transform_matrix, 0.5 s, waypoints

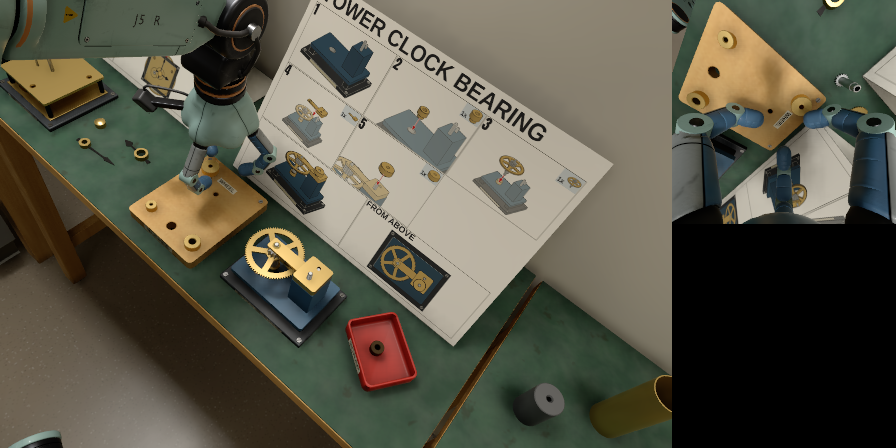R 511 254 48, 0 0 -100, 83 56 0, 48, tips 0 -33 133, 28 16 133, -28 16 133. Base. Camera 361 -188 612, 39 44 -81, 88 -43 19
matrix: -0.560 0.828 0.002 0.511 0.828 0.560 -0.003 0.254 -0.004 -0.001 -1.000 0.048; gripper: 0.048; thumb: 0.000 -0.033 0.133; index: 0.028 0.016 0.133; middle: -0.028 0.016 0.133
base: 0.000 0.000 0.000

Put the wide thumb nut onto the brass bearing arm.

matrix: -0.634 0.773 0.003 0.505 0.773 0.634 0.002 0.281 -0.001 0.003 -1.000 0.043; index: 0.028 0.015 0.133
